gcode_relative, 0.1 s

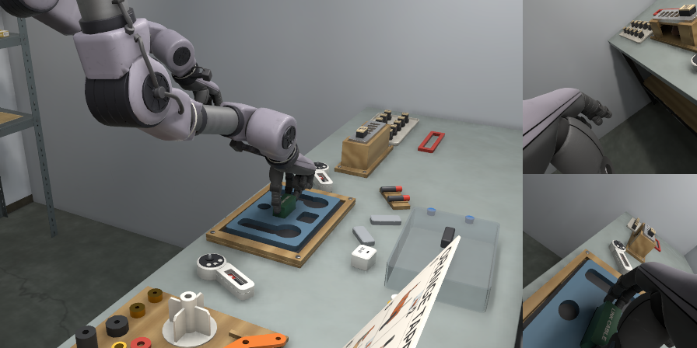R 473 -322 51, 4 4 -100, 100 1 4, 53, tips 15 13 124, 24 80 126, 5 80 125, -12 42 56, -28 39 51. L 622 -33 134, 0 0 -100, -100 0 0, 96, tips 15 12 123, 26 -105 124, 5 -106 125, -16 -106 122, -40 -102 103. Base. Camera -484 -767 569, 81 43 -40, 47 -88 1

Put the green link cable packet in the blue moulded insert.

T1 G91 G1 X0.3 Y0.8 Z-2.0 A-0.7 B0.6 C0.0 S38.0
